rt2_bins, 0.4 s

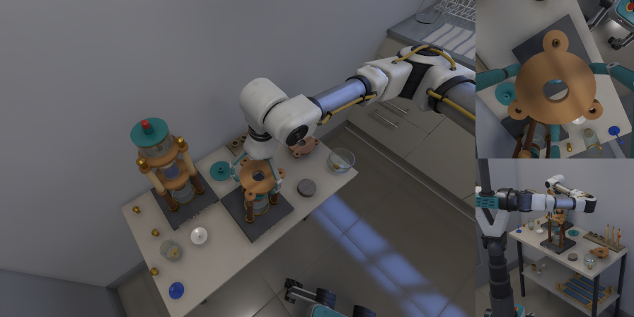R 496 -293 232, 0 0 -100, 0 100 0, 109, tips 0 -59 199, 53 31 200, -53 31 200. Base. Camera 395 33 835, 26 -50 -83, -92 -40 -4

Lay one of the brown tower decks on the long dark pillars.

0 128 128 125 128 127 128 119 128 128 128 128 128 128 128 128 128 128 128 128
